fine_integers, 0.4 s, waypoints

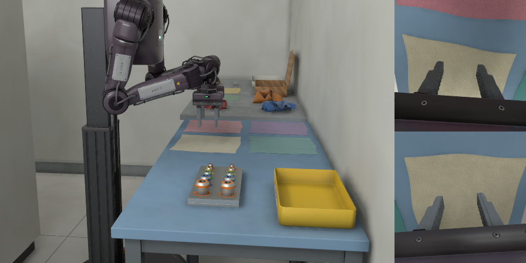R 323 -93 97, 0 0 -100, -100 1 0, 50. L 325 89 96, 0 0 -100, 100 -1 0, 50. Base. Camera 421 -1879 493, -7 97 -23, 100 8 0
32302,-9284,9680,22115,-22309,-46,5039,32463,8871,9605,22322,22079,52,4997,0,0,0

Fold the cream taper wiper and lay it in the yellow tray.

30888,-11257,1342,21191,-23162,2,5039,32648,6729,1425,23209,21154,61,4997,-1,-2,-1
